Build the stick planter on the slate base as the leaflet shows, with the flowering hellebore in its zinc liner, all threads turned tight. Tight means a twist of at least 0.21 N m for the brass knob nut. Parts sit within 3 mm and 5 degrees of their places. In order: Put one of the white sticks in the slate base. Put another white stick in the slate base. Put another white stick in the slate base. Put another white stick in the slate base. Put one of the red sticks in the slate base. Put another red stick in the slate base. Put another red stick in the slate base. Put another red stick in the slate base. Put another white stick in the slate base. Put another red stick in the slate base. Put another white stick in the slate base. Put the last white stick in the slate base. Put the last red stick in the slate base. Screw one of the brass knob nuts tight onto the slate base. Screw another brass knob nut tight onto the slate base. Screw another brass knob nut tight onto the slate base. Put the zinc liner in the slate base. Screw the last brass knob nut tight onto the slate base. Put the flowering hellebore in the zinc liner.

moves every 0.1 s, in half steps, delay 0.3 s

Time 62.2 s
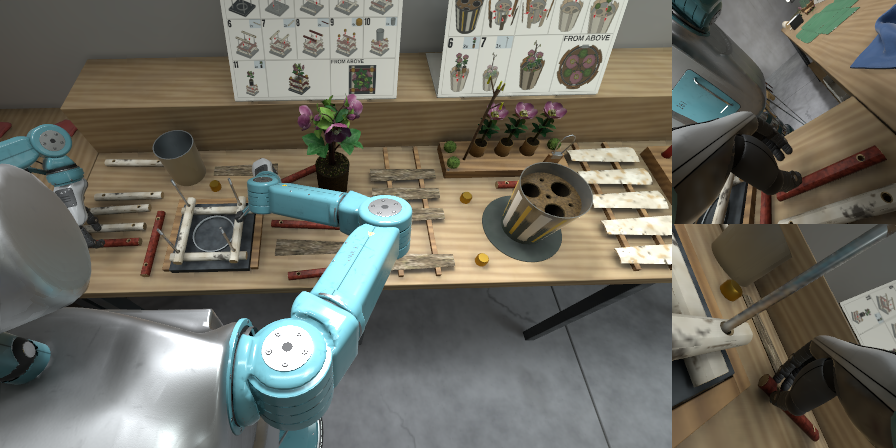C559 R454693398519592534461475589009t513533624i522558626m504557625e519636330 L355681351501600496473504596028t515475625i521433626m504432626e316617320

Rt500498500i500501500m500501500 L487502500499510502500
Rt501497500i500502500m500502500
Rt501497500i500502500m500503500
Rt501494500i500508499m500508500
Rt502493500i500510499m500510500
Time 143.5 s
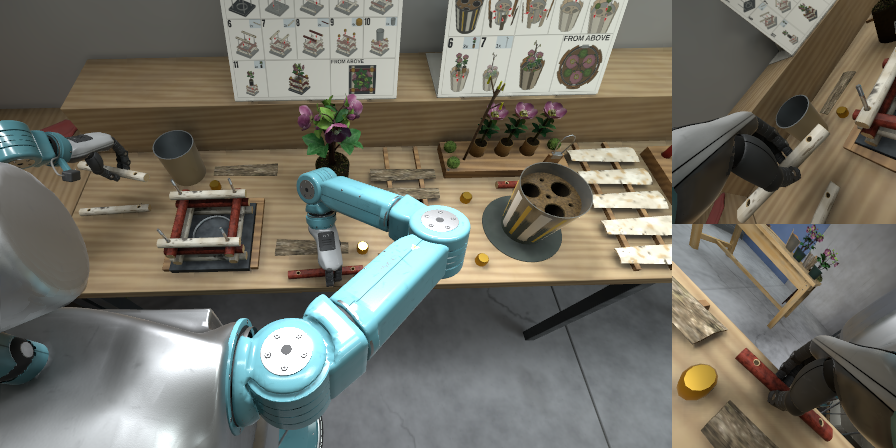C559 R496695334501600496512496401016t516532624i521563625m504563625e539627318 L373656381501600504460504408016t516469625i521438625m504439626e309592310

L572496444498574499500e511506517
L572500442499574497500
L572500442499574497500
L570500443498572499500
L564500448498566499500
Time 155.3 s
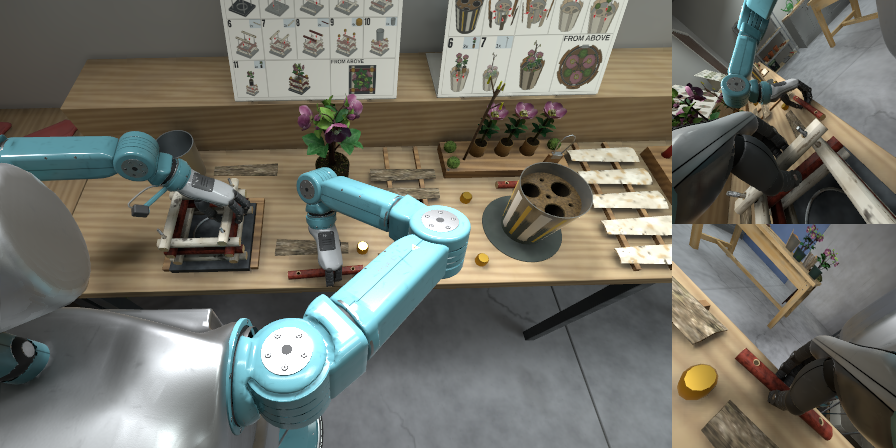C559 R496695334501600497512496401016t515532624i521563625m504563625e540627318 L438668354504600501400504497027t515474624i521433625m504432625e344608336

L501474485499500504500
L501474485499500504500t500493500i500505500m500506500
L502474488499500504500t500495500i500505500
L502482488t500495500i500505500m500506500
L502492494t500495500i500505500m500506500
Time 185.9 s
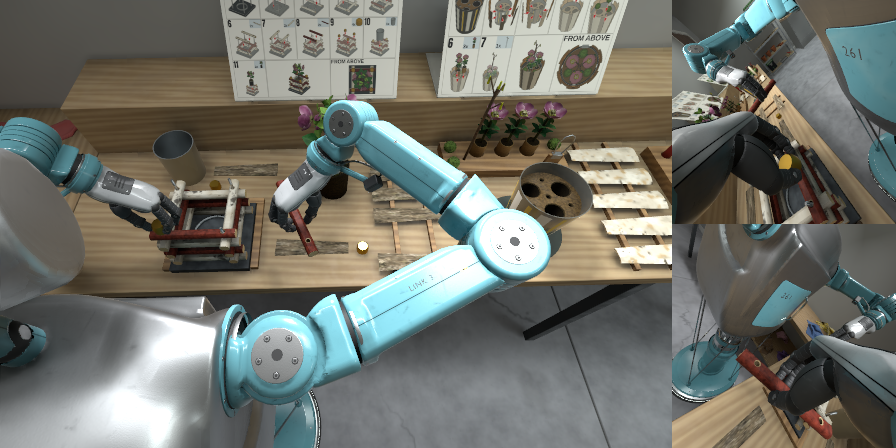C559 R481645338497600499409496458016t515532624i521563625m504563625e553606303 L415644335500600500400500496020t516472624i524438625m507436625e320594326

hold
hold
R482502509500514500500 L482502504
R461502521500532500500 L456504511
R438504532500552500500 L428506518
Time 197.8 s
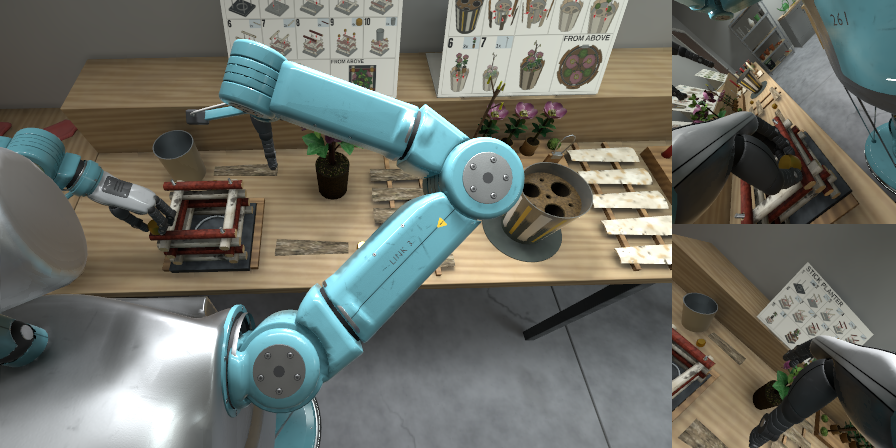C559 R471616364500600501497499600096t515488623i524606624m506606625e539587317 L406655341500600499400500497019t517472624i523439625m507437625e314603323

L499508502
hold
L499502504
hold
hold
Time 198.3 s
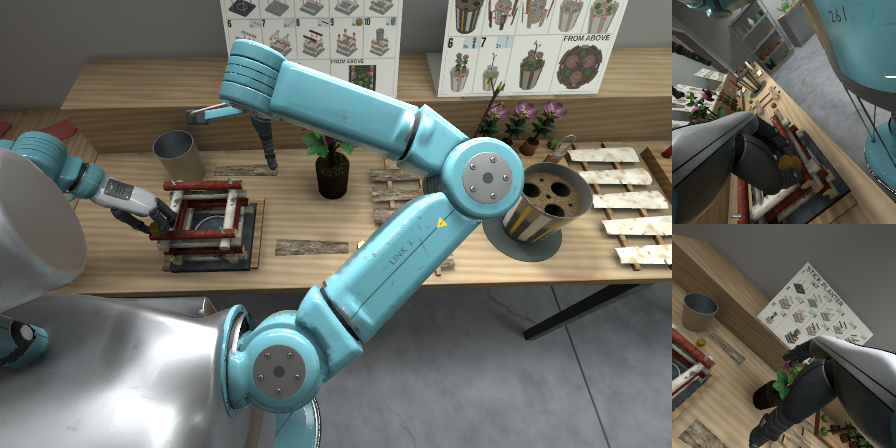C559 R471616364500600501497499600096t515488623i524606624m506606625e539587317 L406657341500600499400500497019t517472624i523439625m507437625e314604323

R511480504t500503501i500494501m500497500 Lt501479493i499509497m499510496
R527462507500502500500t500508501i500489501m500492500 L501500504t500493498i500503499m500504499
R557462513500506500500t500511501i500486501m500488500 L503498505t500501500i500499500m500499500
R585476518500508500500t500512500i500488500m500488500 Lt499501500i499499500m500499500
R602488522500508500500t500512500i500488500m500488500 L503498505502498501500t499501500i499498500m500498500
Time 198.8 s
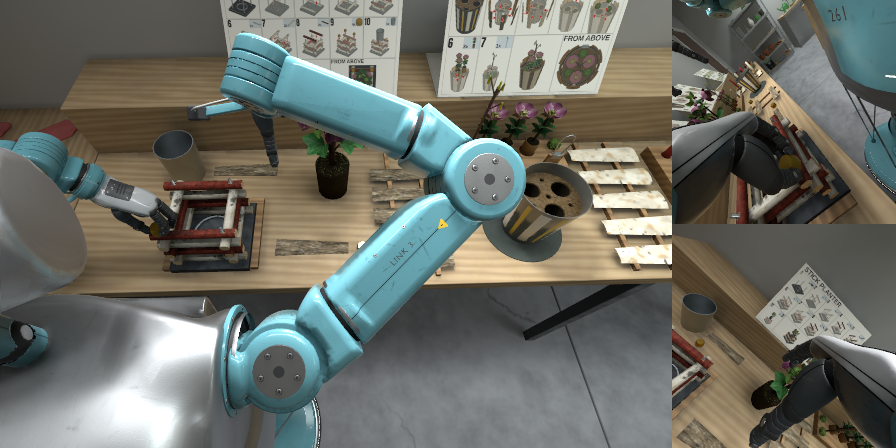C559 R473613365500600501497499600096t515489623i524602625m506605625e540587317 L406657341500600499400500497020t517472624i524439625m507436625e314604323

R606496523500510500500t500512500i500489500m500488500 L506498506t499501500i500498500m500498500
R604500523500510500500t500514500i500488500m500488500 L519498519t499504500i500494500m500494500
R604500523500508500500t500512500i500494500m500488500e527520457 L532498530t497509499i500488500m500489500
R604502523500508500500t500509500i500495500m500495500e522514461 L544500526t496511499i500486500m500487500
R605500521501510498500t500503500i500497500m500495500 L550500508t496507499
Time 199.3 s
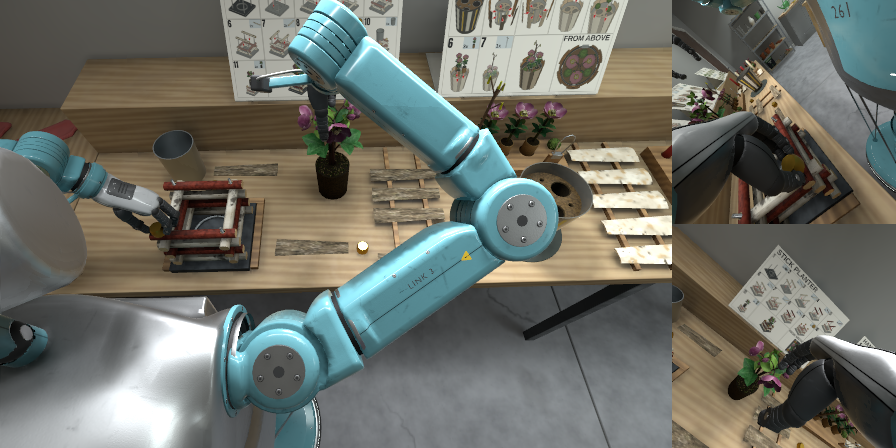C559 R500608370500600500506500600057t515510624i524580626m506584625e550593305 L408657343500600500400500496032t519480625i524434625m507433625e315603324

R605502521501510498500t500502500m500497500 L543500485
R603508520500510500500i500498500 L532500469t501500500i500498500
R599524521500508500500i500499500 L512500460t505496500
R594538517501508498500t500502500i500498500m500498500 L489500456t510496501
R582556515501508498500t500501500i500500499m500499500 L469502466t514500502
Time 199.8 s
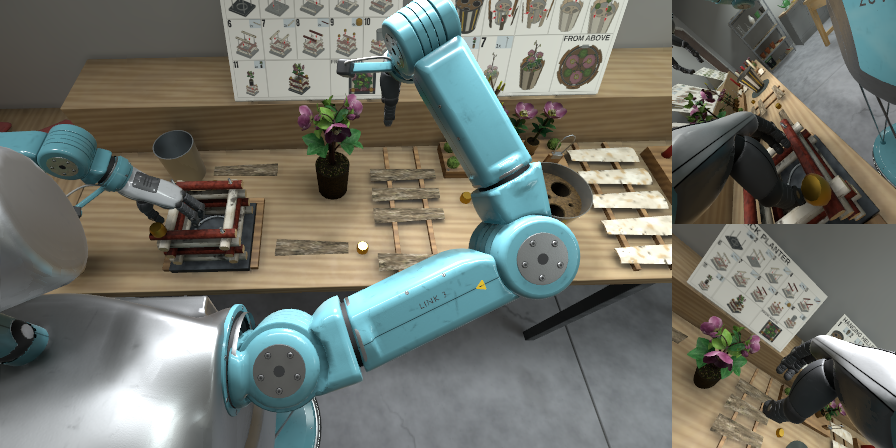C559 R528609376500600500514500599041t515518624i524575626m506575625e554597297 L418657344500600501400500496058t506493623i524421625m507420625e324603331

R570568511501506498500i500501500 L455502483t515507502e463496473
R559582512501506498500i500501500m500501500 L454504510t510513502
R552588514 L468504533t502514501
R554594514500506500500 L490504541500500500500t497511501
R555592512502506501500 L512502538t496506500
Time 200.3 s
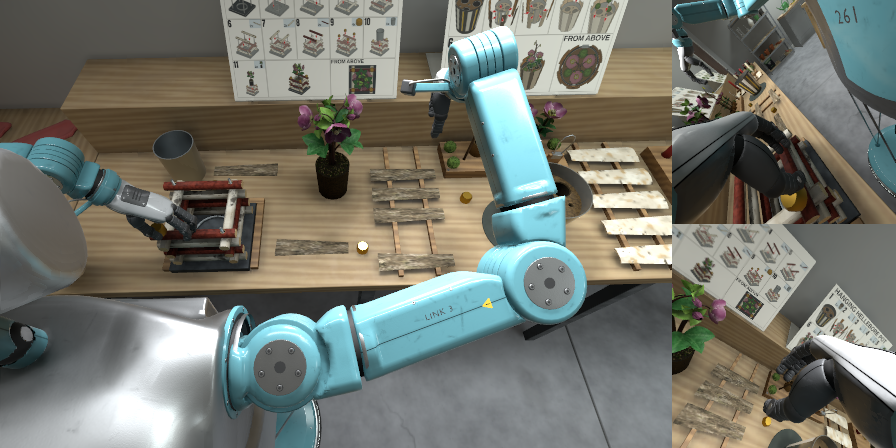C559 R549625380500600500520500598040t515519624i524575625m506574625e557603290 L412656339500600500400500496048t523483624i524420625m507420625e318602326

R553590512502504501500 L530500523t495501500
R553590512502504501500 L538500507t495497500
R553592512500506500500 L536500487t496493500
R554590510 L527500469t499490500
R554590510501504498500 L508500456t504489500
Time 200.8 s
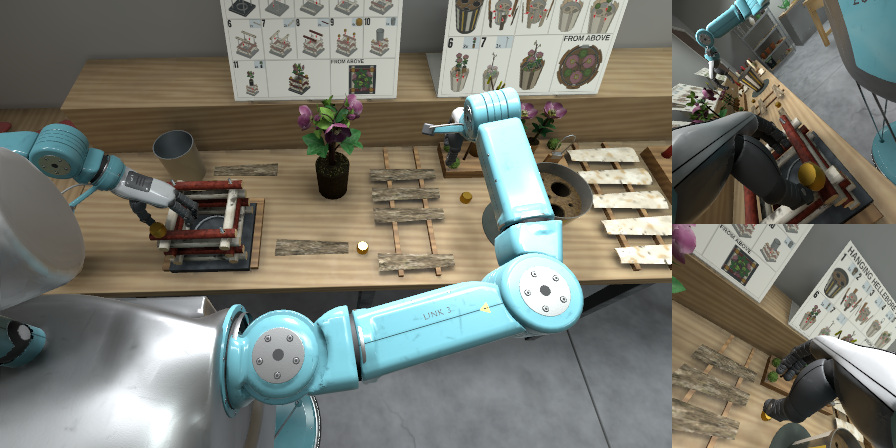C559 R564650384500600500524500597040t515520624i524574625m506575625e558608288 L415657347500600500400500496063t515498624i524420625m507420625e322603329

R554590510503506499500 L488500454t509491501e483488488
R550588508e491516533 L469502468t512498501
R547582510500504500500 L456504487t510505501
R539564511501504498500 L458504513t506510501
R527550507 L468504531t500513501
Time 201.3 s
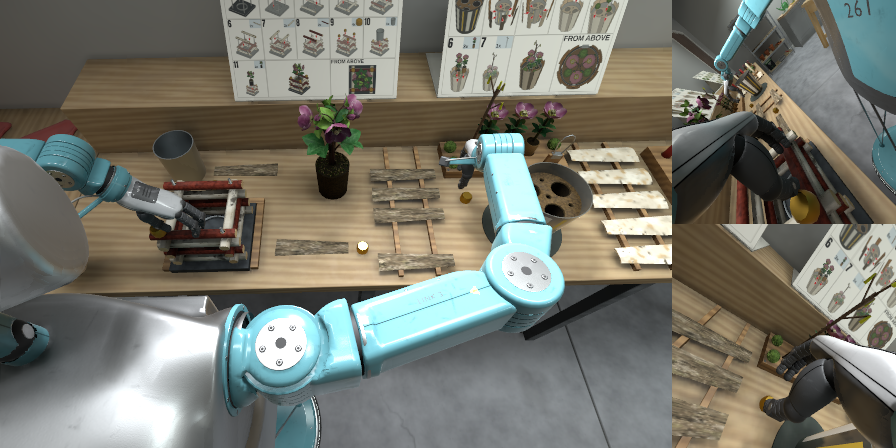C559 R578675386500600500528500596040t515520624i524574625m506575625e556613294 L417656339500600501400500497042t515477623i524420625m507420625e322601329

R515528505 L490502541t495512501
R506510502500502500500 L512500540t493508501
L531500527t492502500
L539500509t492496500
L537500485t493492500
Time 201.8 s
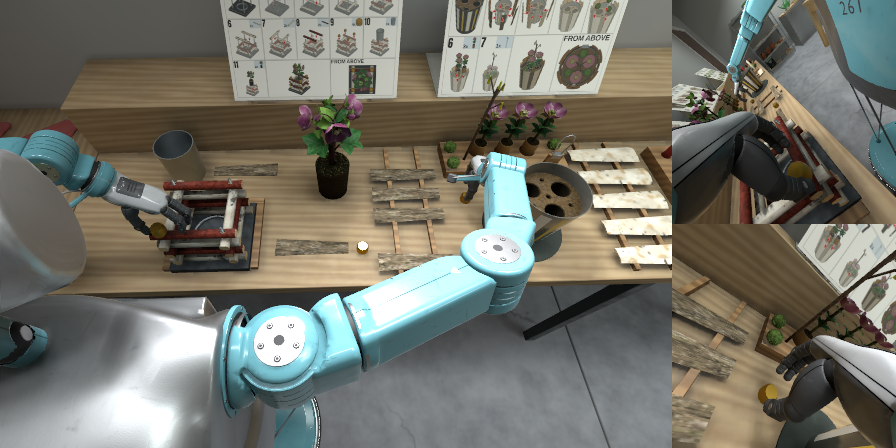C559 R585686388500600500530500595040t515520624i524574625m506575625e553616301 L411657345500600500400500496060t522495625i524420625m507420625e319603327

L527500469t497489500e518484508
R500500500 L508500458t503489500
L487502458t507491500
L469504468t511498501
L458504488t510505501
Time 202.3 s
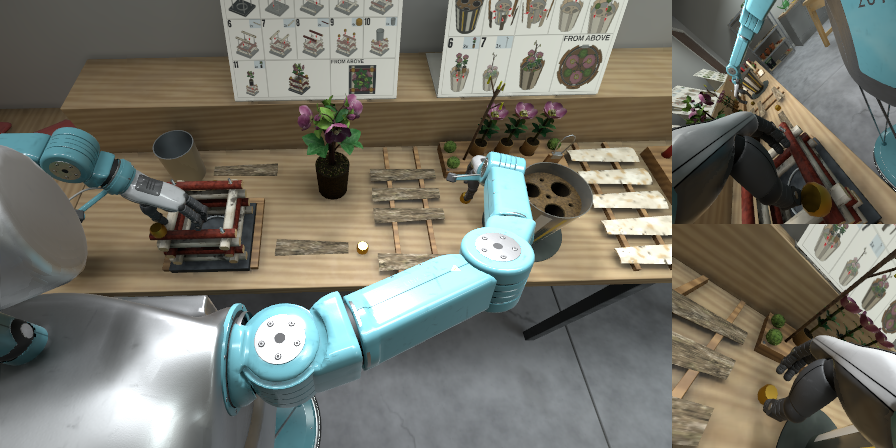C559 R585686388500600500531500595040t515520624i524574625m506575625e553616301 L419657342500600501400500497051t505486623i524420625m507420625e324601330

L458504511t507512502
L466504531t501516502
L488504542t495516502
L511502544t493512500
L531500527t492504500
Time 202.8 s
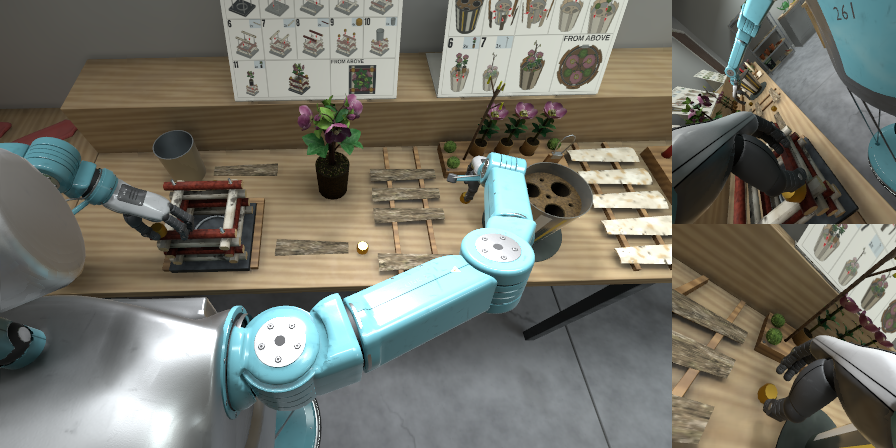C559 R585686388500600500531500595040t515520624i524574625m506575625e553616301 L411657340500600500400500496047t526482624i524420625m507420625e317602325

L539500509t491497500
L535500484t494494500
L527500471t498491500e518486510
L517500476t503490500
L507500485t508491500
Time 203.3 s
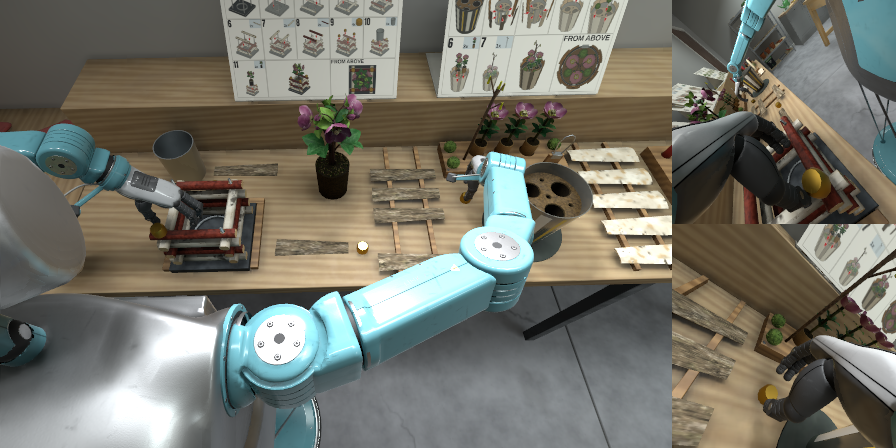C559 R585686388500600500531500595040t515520624i524574625m506575625e553616301 L417657346500600501400500496062t510497624i524420625m507420625e324603330

Lt509495500
Lt509498501
hold
Lt504502501
R502506501 L493502489t502503500
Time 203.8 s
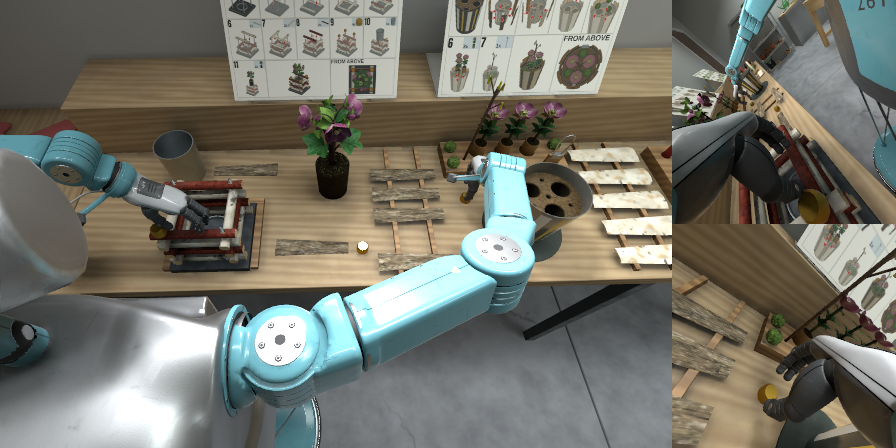C559 R585686388500600500531500595040t515520624i524574625m506575625e554616301 L419657343500600500400500496048t515483624i524420625m507420625e325601331

R506516502 L486502472t501504500
R506526502 L475502468498500499500t501506500
R504530501 L462502483t500508501
R499528502t500505500i500495500m500495500 L458502505t498507500
R499526502 L466502524t496506500
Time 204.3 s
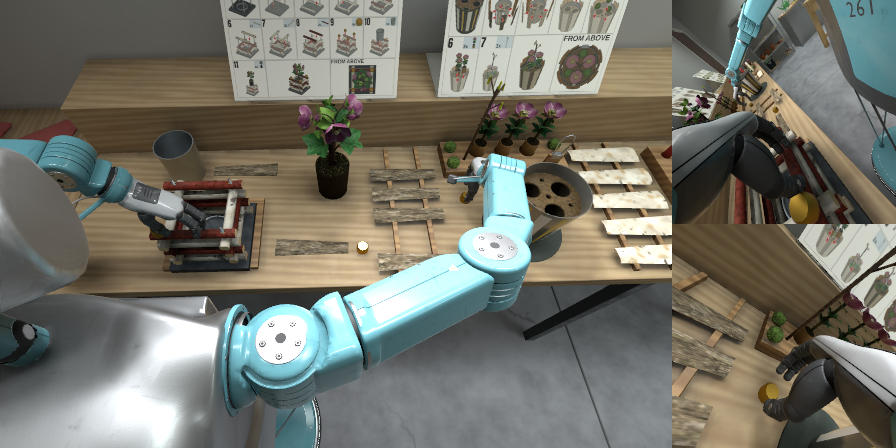C559 R586688388500600500531500595040t515520624i524574625m506575625e553617302 L418657339500600500400500496047t518482624i524420625m507420625e324601330

R500520500t500505500i500495500m500495500 L484500535t496503500
Rt500504500i500495500m500495500 L505500540t496501500
Rt499504500i500495500m500495500 L523500531t497499500
R502500501t499504500i500495500m500494500 L537500515t498497500e536492525
Rt499500500i500495500m500500499 L539500496t500495500e533484520
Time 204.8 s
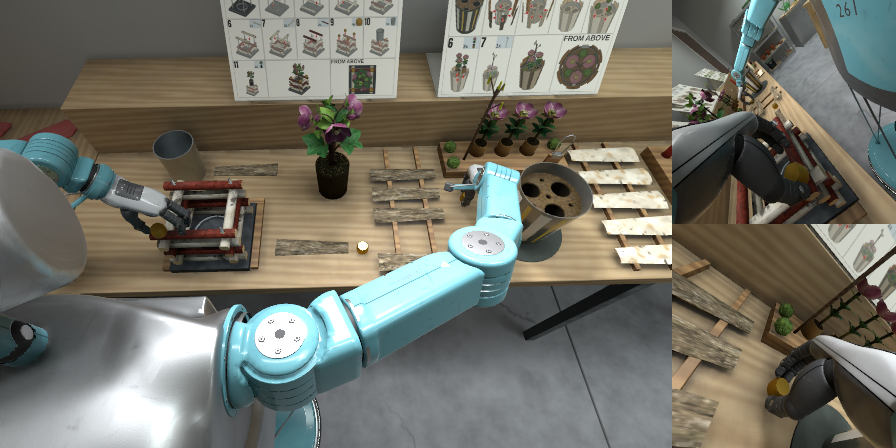C559 R586695388500600500531500595028t516525624i524568625m506569626e551621304 L411657344500600500400500496057t515492624i524420625m507420625e318603326

Ri500495500m500501499 L534500476t502494500e523490514
Rt501509498i500497499m500495498 L517500462500498500500t504494500e505494504
Rt502524493i498492497m500487496 L496502456t506497500e490492492
R498496499502500501500t503526491i498491496m500487495 L474500464t508501501
Rt502527490i498489496m499486494 L459504478t507505501
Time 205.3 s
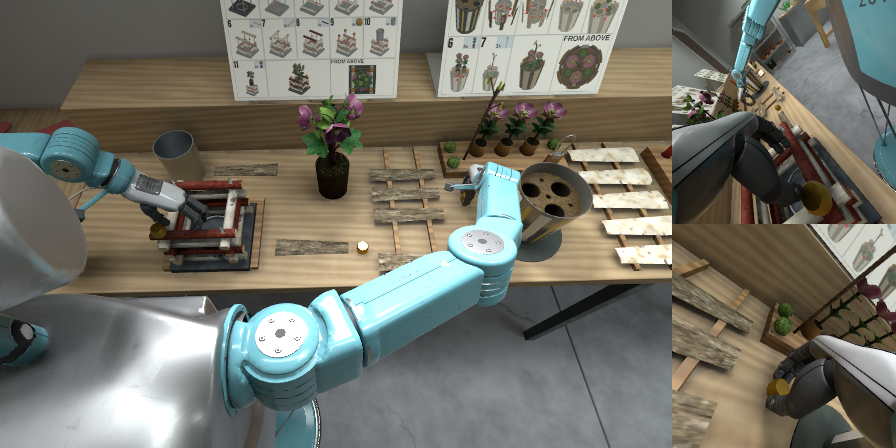C559 R586695388500600500531500595023t515526625i524562626m506567625e551621304 L419657343500600500400500496049t509484624i524420625m507420625e325601331

Rt502527490i498488496m499485494 L455506502t505508501
L462504525t500510501
L481500538t497508500
R502500501 L504500539t495505500
L523500531t495501500
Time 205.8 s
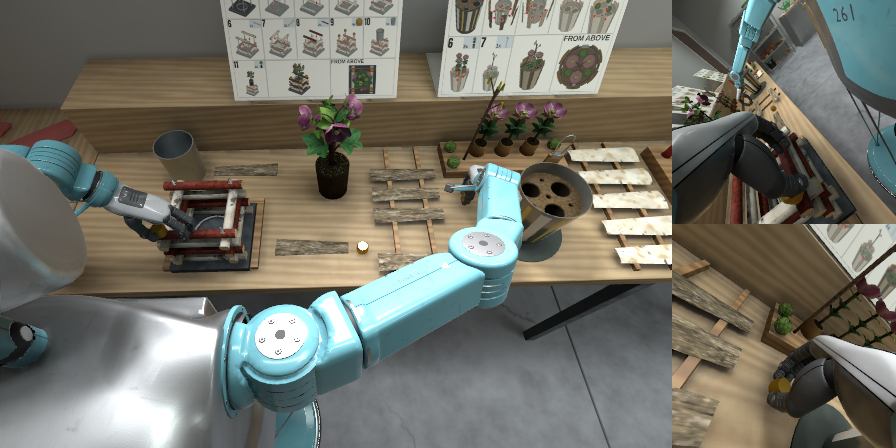C559 R586695388500600500531500595019t516530624i523562625m506566625e551621304 L411658340500600500400500496052t521487625i523420625m507420625e317602325

L537500517t495497500
L539500496t498495500
L534500474t500492500
L518500460t504491500e511484504
L496500454t508493500
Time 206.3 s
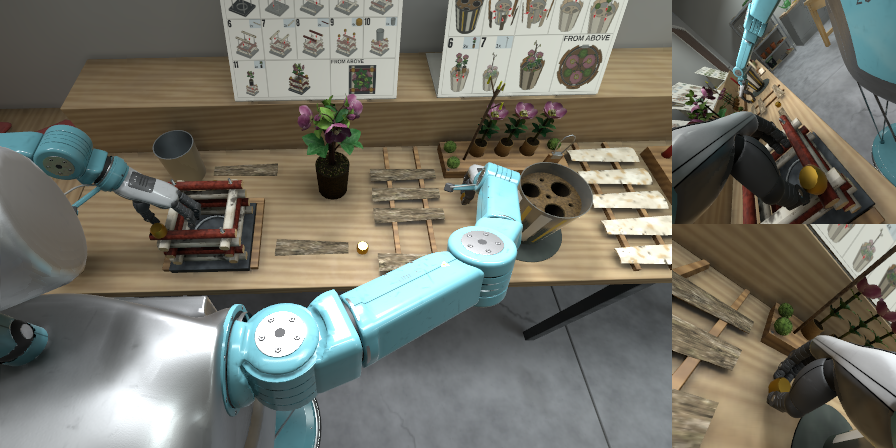C559 R586695389500600500531500595019t516530624i523562625m506566625e551621304 L415658346500600500400500496060t512495624i523420625m507420625e321603329

L475502462t510498501
L458502480t509504501
L453504501t505508501
L456504523t501510501
L465504528t495498500i500505500m499505500
